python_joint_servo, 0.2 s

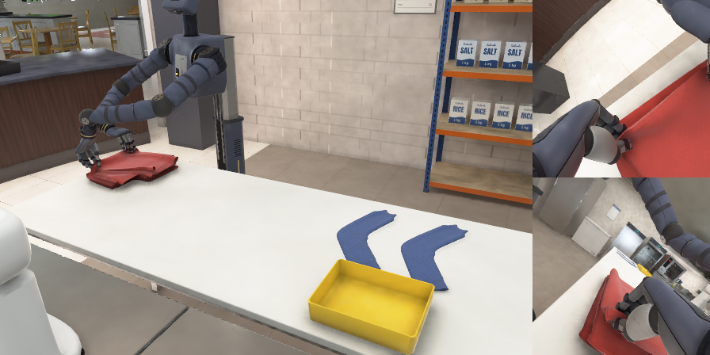R joints 51 30 -79 80 128 -61 -93, 416 6 64, -20 43 -88, -37 80 47, 3, tips 13 34 125, 21 51 126, 1 53 127, -12 46 121, -28 49 109. L joints 65 18 -75 60 74 -69 -26, 608 93 64, -15 31 -94, -40 85 35, 0, tips 18 -35 125, 22 -52 126, 3 -49 126, -12 -47 122, -28 -49 109. Torso joints 752. Base. Camera 1035 2013 783, -52 -75 -41, -82 58 -4
right.servo_j([0.898, 0.527, -1.372, 1.396, 2.232, -1.067, -1.619])
right.gripper.move(0.003)
right.move_thumb(0.013, 0.034, 0.125)
right.move_index(0.021, 0.051, 0.126)
right.move_middle(0.001, 0.053, 0.127)
right.move_ring(-0.012, 0.046, 0.121)
right.move_little(-0.028, 0.049, 0.109)
left.servo_j([1.140, 0.320, -1.314, 1.053, 1.290, -1.201, -0.459])
left.gripper.move(0.000)
left.move_thumb(0.018, -0.035, 0.125)
left.move_index(0.022, -0.052, 0.126)
left.move_middle(0.003, -0.049, 0.126)
left.move_ring(-0.012, -0.047, 0.122)
left.move_little(-0.028, -0.049, 0.109)
torso.move(0.752)
base.move(0.000, 0.000, 0.000)

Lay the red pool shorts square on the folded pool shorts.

right.servo_j([0.879, 0.527, -1.352, 1.354, 2.255, -1.102, -1.664])
right.gripper.move(0.000)
right.move_thumb(0.021, 0.081, 0.098)
right.move_index(0.018, 0.024, 0.112)
right.move_middle(0.006, 0.037, 0.118)
right.move_ring(-0.012, 0.042, 0.119)
left.servo_j([1.145, 0.275, -1.323, 0.992, 1.281, -1.204, -0.469])
left.move_thumb(0.022, -0.080, 0.099)
left.move_index(0.018, -0.025, 0.112)
left.move_middle(0.005, -0.037, 0.118)
left.move_little(-0.028, -0.050, 0.109)
